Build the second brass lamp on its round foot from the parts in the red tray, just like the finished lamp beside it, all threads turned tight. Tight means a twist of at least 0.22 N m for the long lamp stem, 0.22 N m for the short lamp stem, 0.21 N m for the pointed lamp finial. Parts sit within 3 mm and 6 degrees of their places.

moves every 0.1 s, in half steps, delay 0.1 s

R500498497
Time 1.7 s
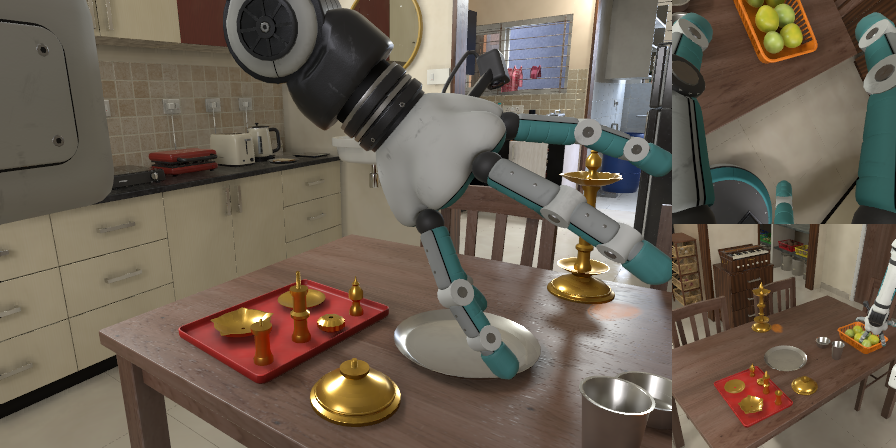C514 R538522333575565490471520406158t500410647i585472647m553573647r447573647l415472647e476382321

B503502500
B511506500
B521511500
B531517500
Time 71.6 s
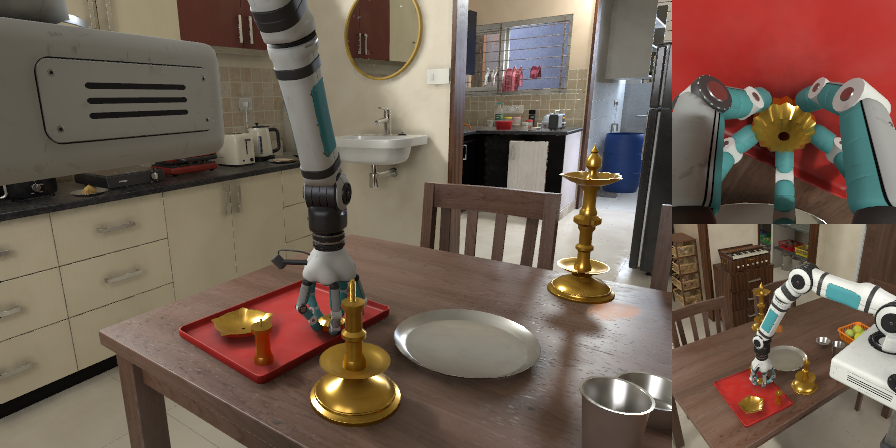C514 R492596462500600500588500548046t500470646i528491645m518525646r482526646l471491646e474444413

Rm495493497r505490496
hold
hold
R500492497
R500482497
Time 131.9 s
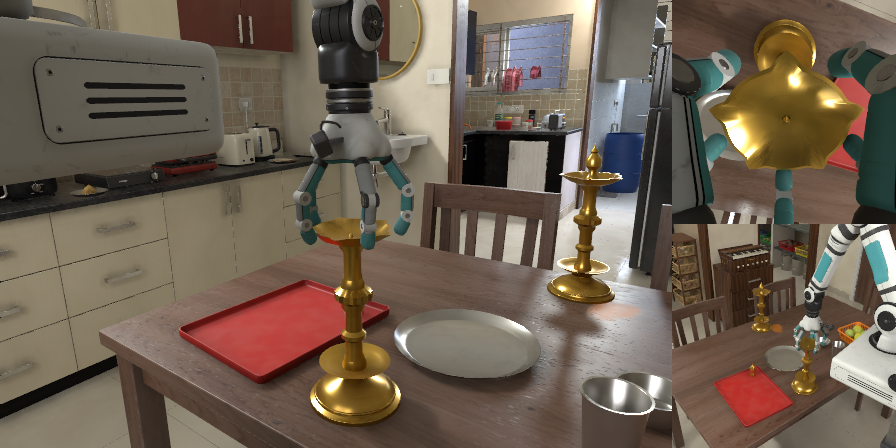C514 R503534407500600500472500596114t500435647i561480646m538553647r462553647l439480647e472381369

R499480498
hold
hold
hold
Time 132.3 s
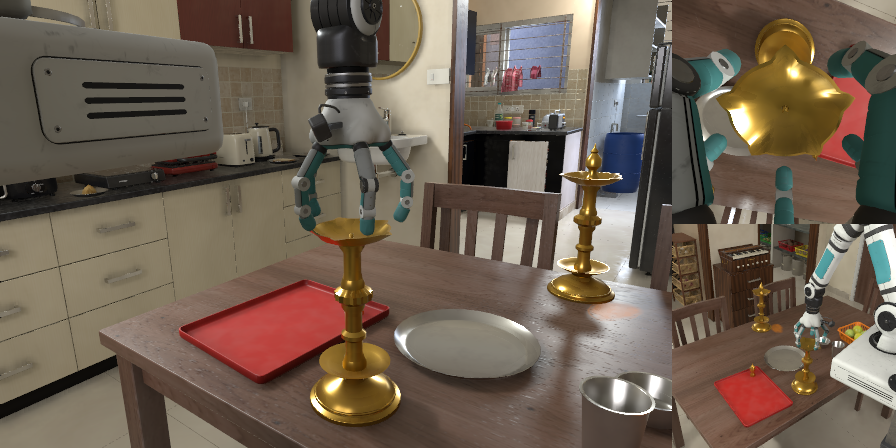C514 R502530407500600500472500596114t500435647i561480646m538553647r462552647l439480647e470379366

R504486505t500501500i498500500m499499500l501500500
R507472515503496497500t500505500i495501500m497496500r503496500l505502500
R513464531509490492500t500508500i491502500m495493500r505494500l508503500
R521464545518486487500t500511500i489503500m494491500r506491500l510503500
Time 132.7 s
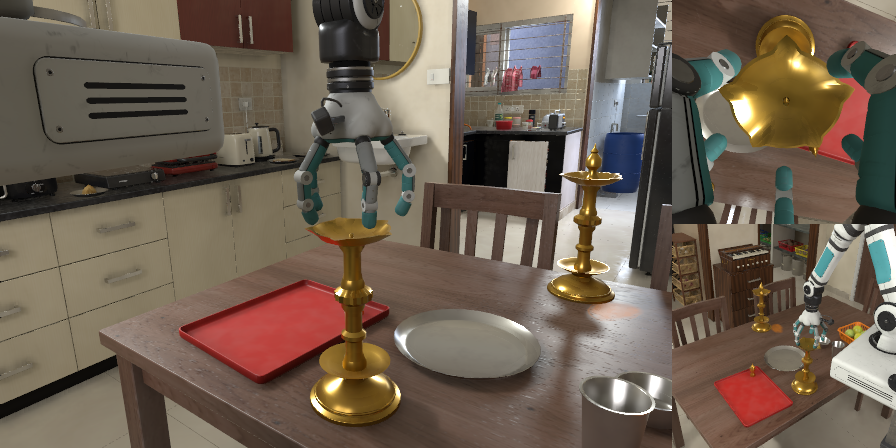C514 R503527409501600501471500596112t500437647i560481646m537552647r462552647l440480647e469378365

R523470554529484478500i489504500m493490500r507491500l511503500
R520476557538484470500t500509500i489504500m493490500r507490500l511504500
R516478555544484465500t500509500i489504500m493490500r507490500l511504500
R515482554544484462500t500511500i489504500m493490500r507490500l512504500
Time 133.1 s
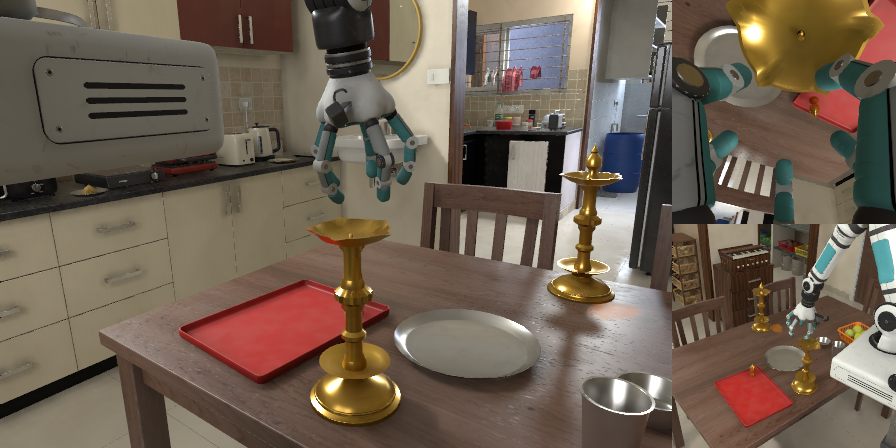C514 R508521421515597521459487590087t500448647i548484647m530541647r470542647l452484647e465376362

R515490561544482459500t500511500i489504500m493490500r507490500l512504500
R515500572541480462500t500511500i489504500m493490500r507490500l512504500
R514522586525476471500t500511500i489503500m493490500r507490500l511503500
R511546599507472478500t500506500i495501500m497496500r504495500l506502500
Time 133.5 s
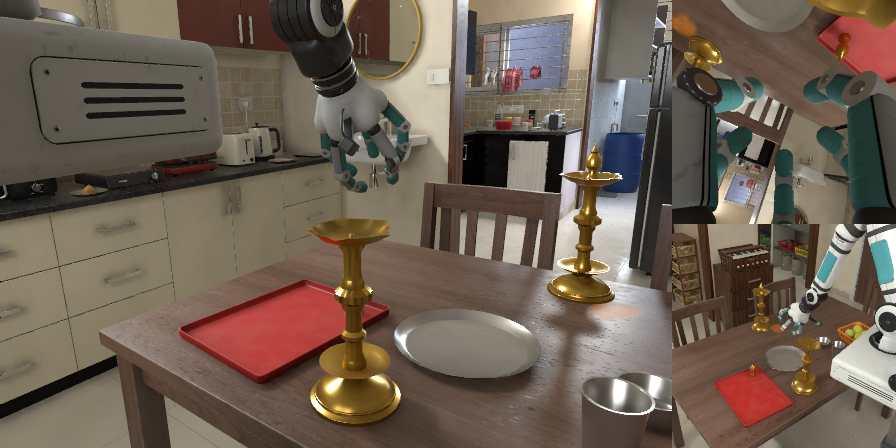C514 R512518436535577552442474577060t500461647i535489647m522530647r478530647l465489647e466378366

R504564602497470481500t500506500i495501500m497496500r504495500l504501500
R496572596491470484500t500504499i496501499m497496498r503495498l505502498
R491578582476470494500t500510496i486505495m491488494r509488494l514505494
R487582567463474506500t500501500i499501500m499499500r501499500l501500500
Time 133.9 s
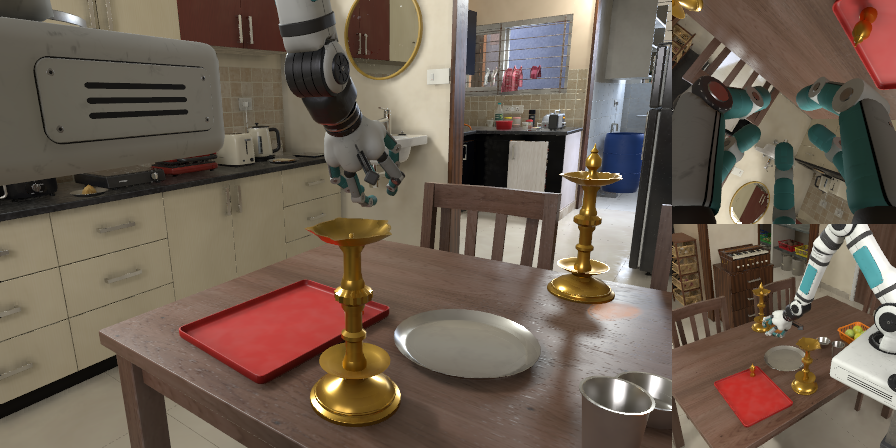C514 R514531459534573560423484562044t500469647i528491647m518524647r483523647l472491647e472392385

R486576551454478514500t500500501r498502501
R487568540448482519500
R488562535446484520500i503499501r498503501
R483560533449482520500
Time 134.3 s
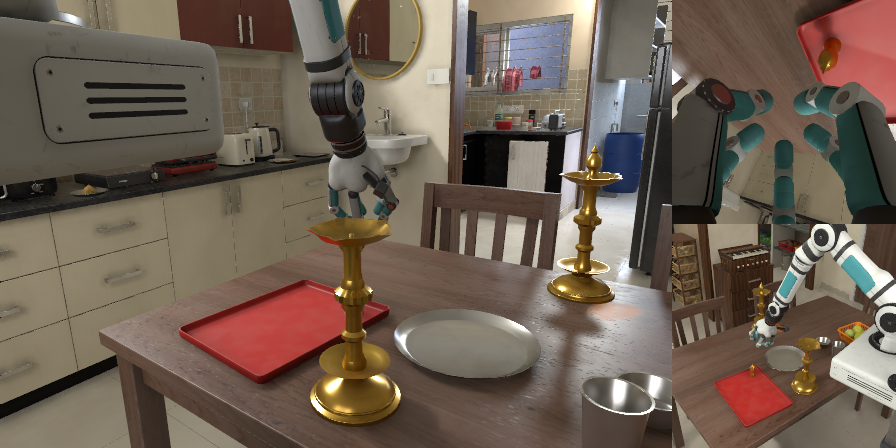C514 R511548471518591537414496551039t500472647i526492646m516522646r484521646l474492646e475406397

R482564529456482520500l499500500
R484570524463484516500
R486566517477486510500
R489556509491490505500
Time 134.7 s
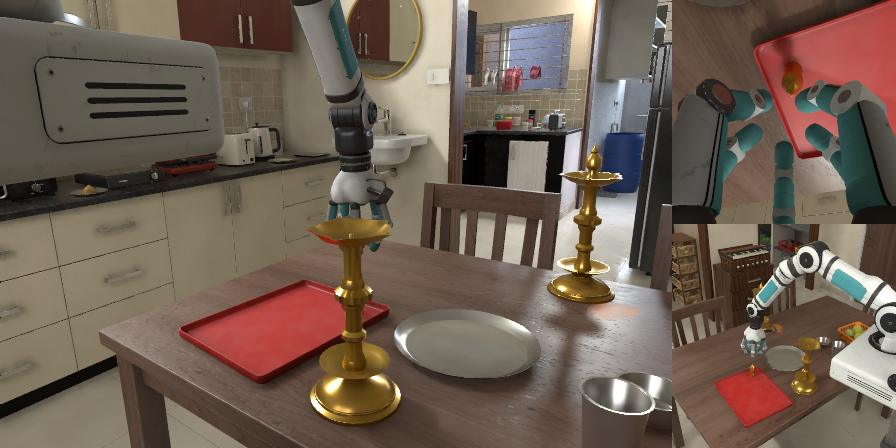C514 R506563477502600504408500540040t500472647i527492646m516523647r484523646l473491647e476428408

R496538501498496501500
R499522498
R500510500
hold
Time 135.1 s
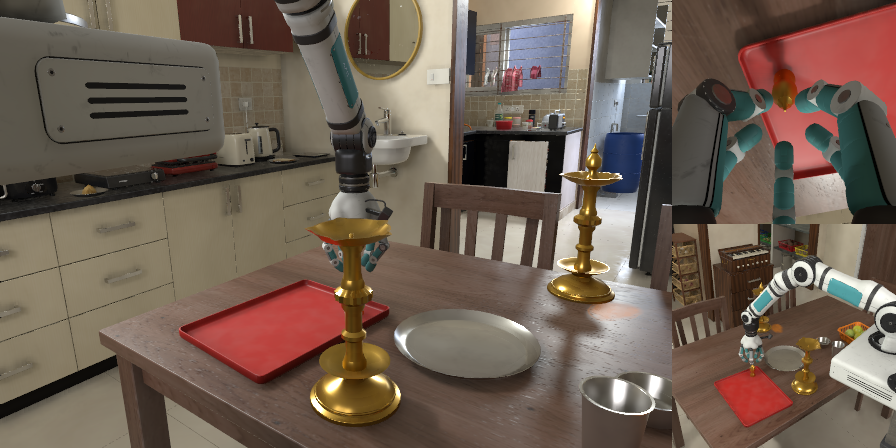C514 R505573478500600500407500536040t500472647i527492646m516523647r484523646l473491647e477439411

hold
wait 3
R502496496
hold
hold
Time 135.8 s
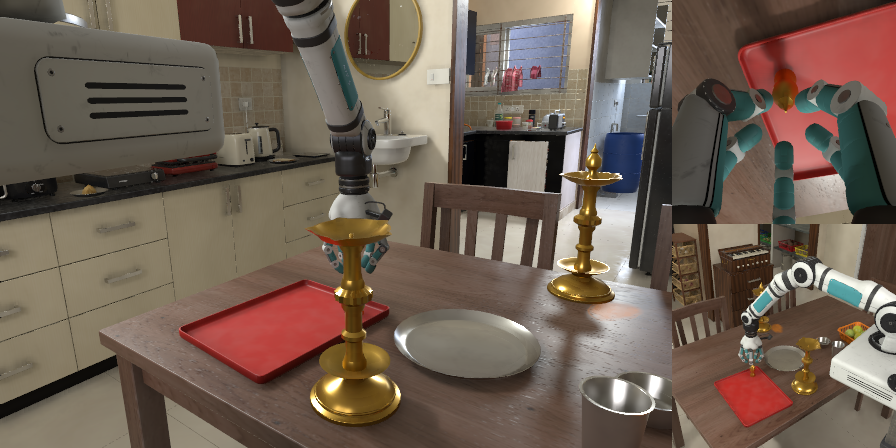C514 R505573479500600500407500536040t500472647i527492646m516523647r484523646l473491647e477439411

hold
R502508496
R500522494
R500536494
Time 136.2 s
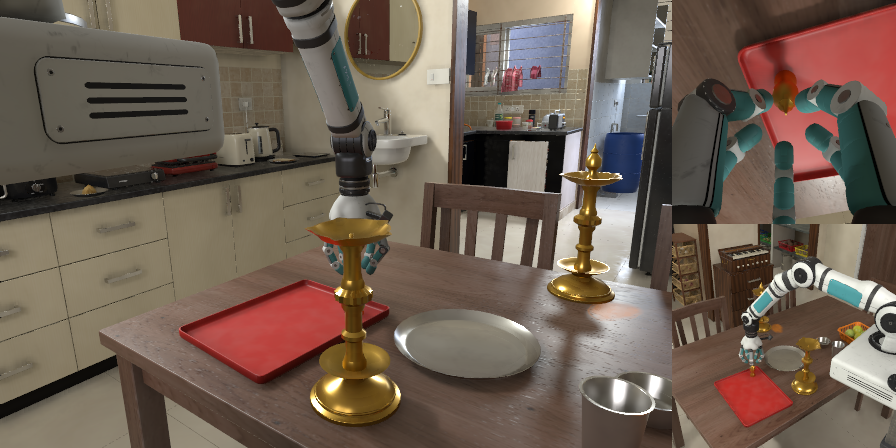C514 R505575478500600500407500536040t500472647i527492646m516523647r484523646l473491647e477439412

R500544497
R500542497
R500534497
R500522497
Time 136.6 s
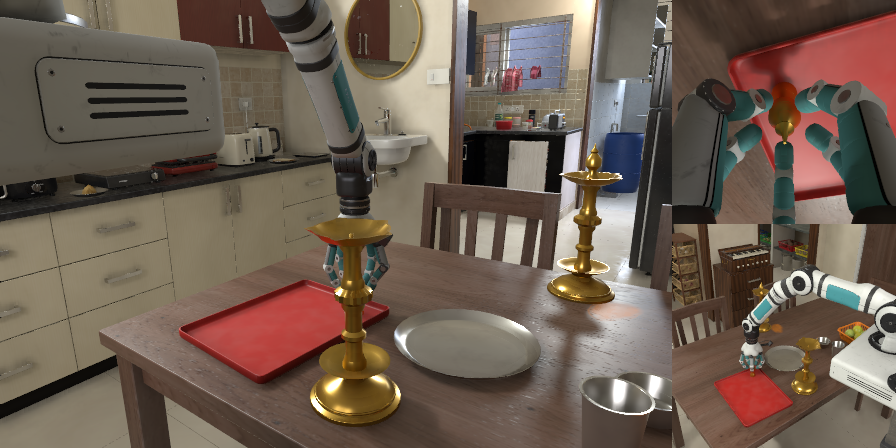C514 R505583478500600500407500536040t500472647i527492646m516523647r484523646l473491647e477447413

R500512497
R502504499
hold
hold
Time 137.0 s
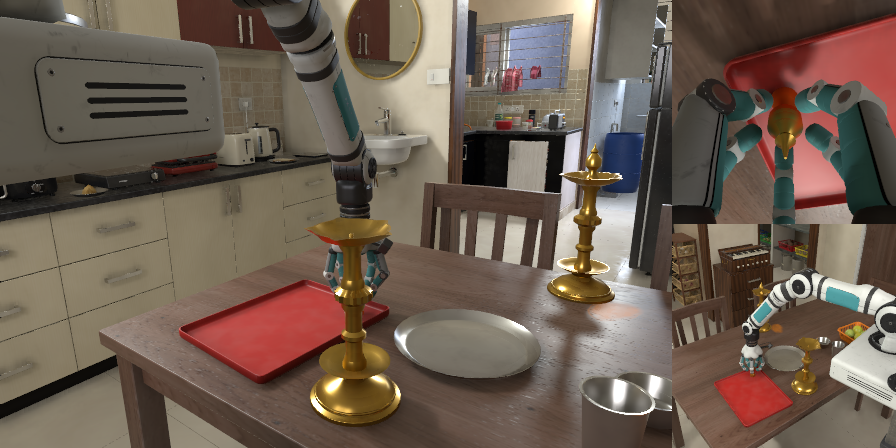C514 R505587478500600500407500536040t500472647i527492646m516523647r484523646l473491647e477451413

hold
Rt500504500i497501500m498497500r502497500l503501500
Rt500508500i494502500m496494500r504495500l507502500
Rt500511500i491503500m494492500r506492500l510503500
Rt500511500i489503500m493491500r507491500l511504500
Rt500502500i491503500m496495500l509503500
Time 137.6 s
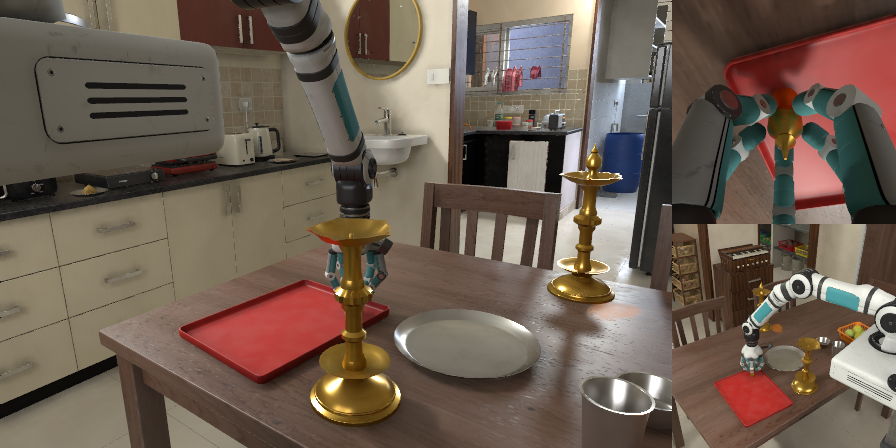C514 R505587478500600500407500536029t500478647i522493647m513518647r487519647l478493647e477451413

Rt500504497i496501497m497495496r502497497l503501497
Rt500507494i492503493m494491492r505493493l507502493
Rt500510494i489504491m492489491r507491492l510503492
Rt500506497i493502496m495493495r504494496l506502496
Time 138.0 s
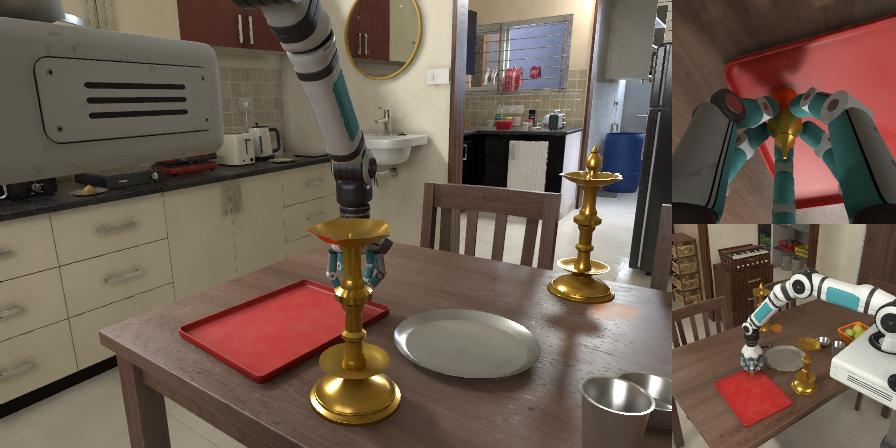C514 R505587478500600500407500536026t500479648i521493648m513517648r488517648l481494648e477451413

hold
hold
Rt500506497
hold
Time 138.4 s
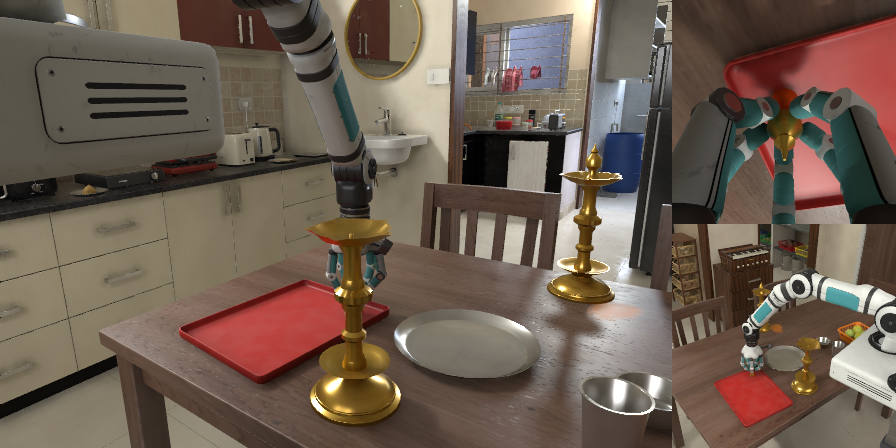C514 R505587478500600500407500536025t500480647i520493646m512517646r488516646l481494646e477451413

R500490497
R500484497
R500470497
R500454494
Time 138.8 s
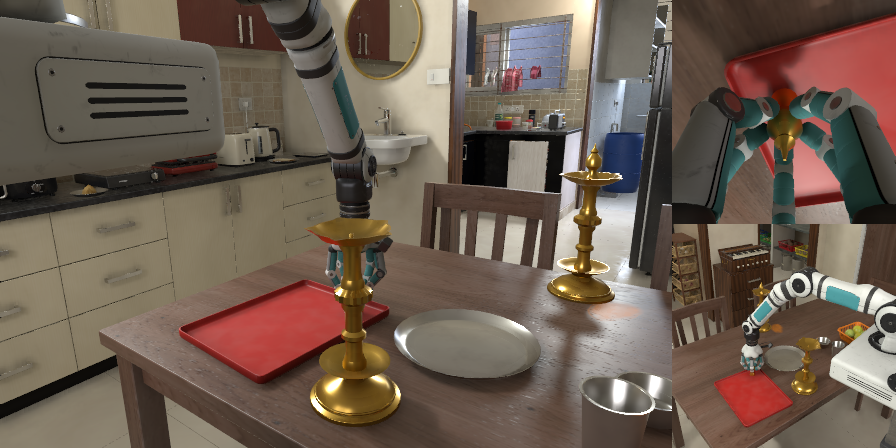C514 R505585478500600500407500536025t500480647i520493646m512517646r488516646l481494646e477449413

R503436485500496500500t500507497i492503496m495491496r505494496l507502497
R505424472500490500500t500508496i491503495m494490495r506493495l508503496
R506416452500480500500t500509495i490504494m494489494r507492494l509503495
R505412432498474501500r507492495
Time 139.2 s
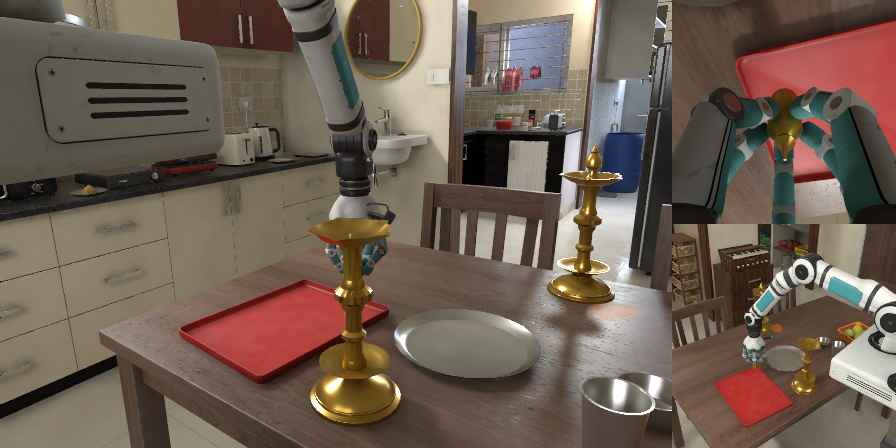C514 R505571474500600501405500531025t500480646i520494646m512517646r488516646l481494646e477436411

R503412424498470501500t500509496
R503412421500468500500i490503495
R501412422500468500500
R500412423498468501500
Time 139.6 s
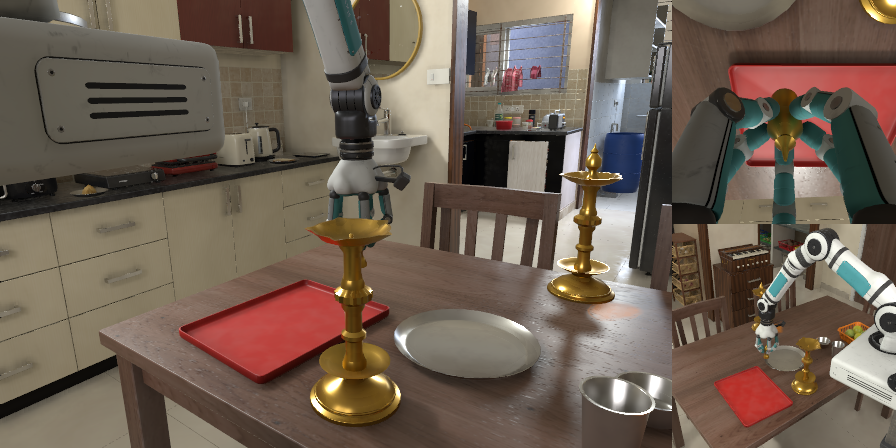C514 R506552458500600501400500508025t500480646i520494646m513517646r488517646l481494645e477413401

R500412423497468500500
R497412423497468500500
R494410423498468501500
R493412422498466501500
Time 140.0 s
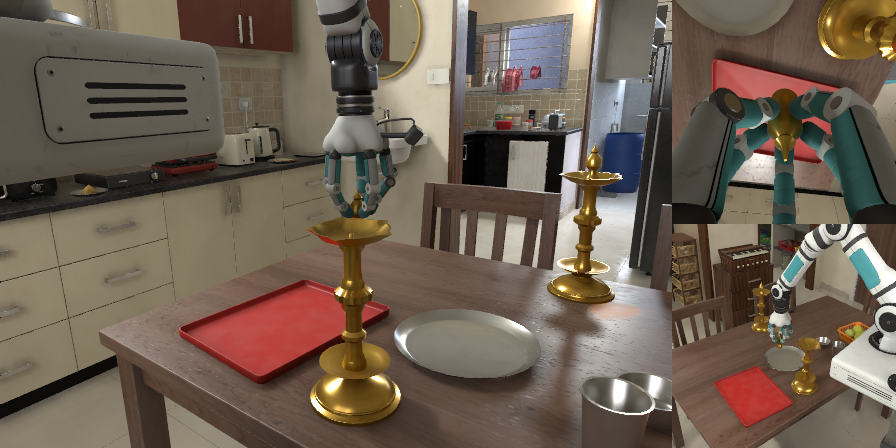C514 R505533441500600501401500484025t500480646i520493646m513517646r488517646l481494645e474394386

R490422416498464501500
R488434410498460501500
R485454410497460500500
R483474417499462498500i490504495m493489493r506492495l508502496
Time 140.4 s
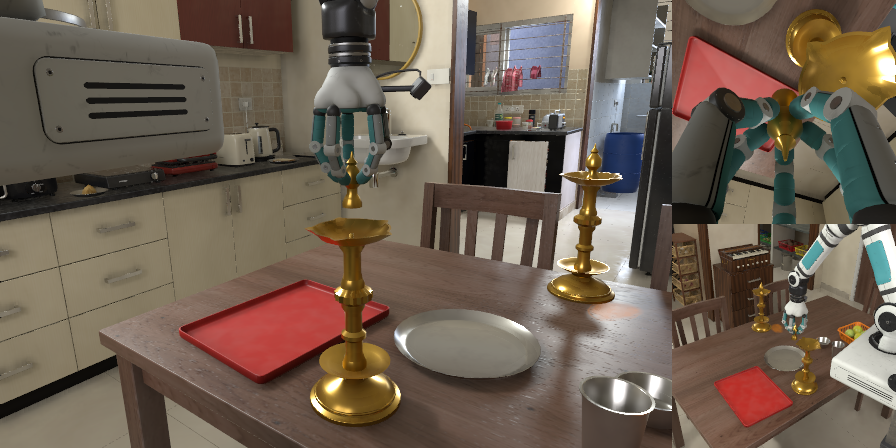C514 R503518423500600501410500457025t500480646i520493646m513517646r488517646l481494645e467379368

R485490431500466500500
R487498445498474501500
R493504464498484501500
R496506480500490500500
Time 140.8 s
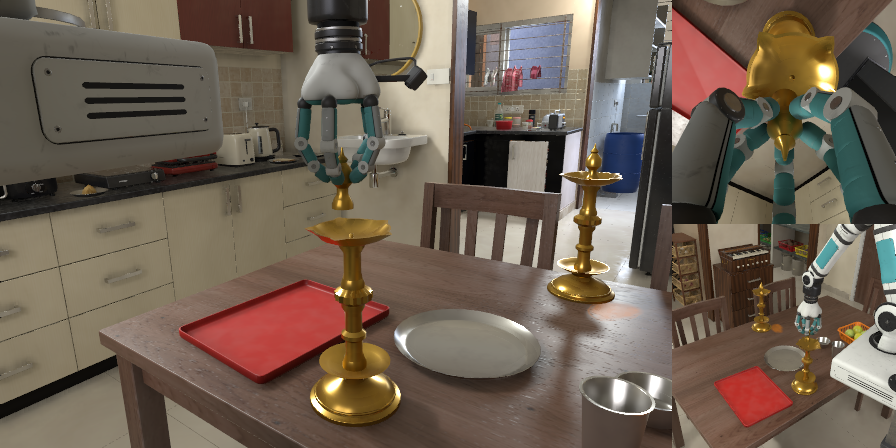C514 R499516409500600500422500438025t500480646i520494646m513517646r488517646l481494645e462374358

R496504490
hold
R500498497
hold
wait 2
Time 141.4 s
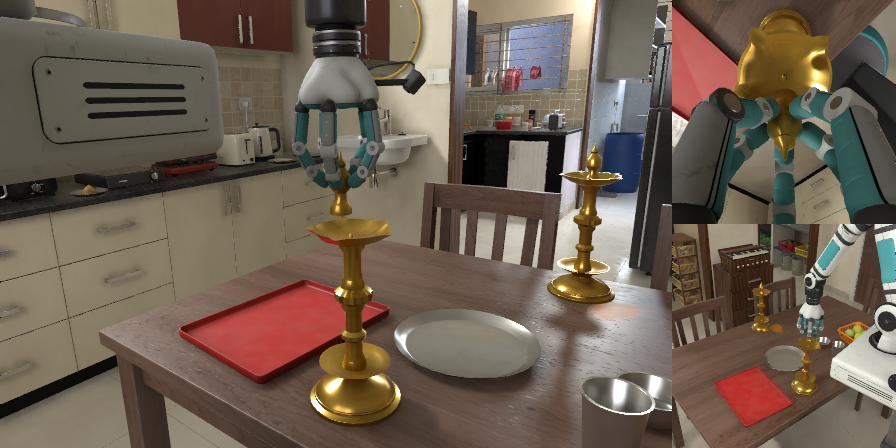C514 R499518407500600500424500435025t500480646i520494646m513517646r488517646l481494645e462374358

R507502499
R513510500
R516516500
R516520500
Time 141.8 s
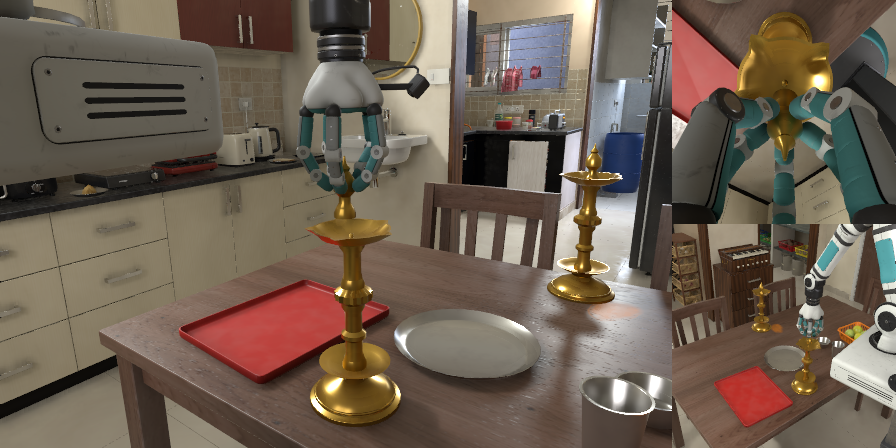C514 R501519408500600500424500435025t500480646i520494646m513517646r488517646l481494645e464374359

R509516498
R503510497
R500506497
R500506497t500509495l508501497
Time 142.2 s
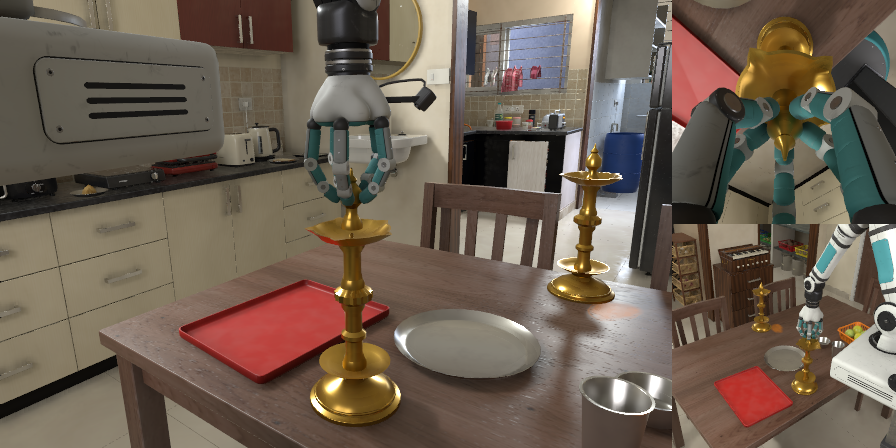C514 R503523408500600500424500435025t500480646i520494646m513517646r488517646l481494646e467376362

R500504497
R500504497
R500504497
R500504497
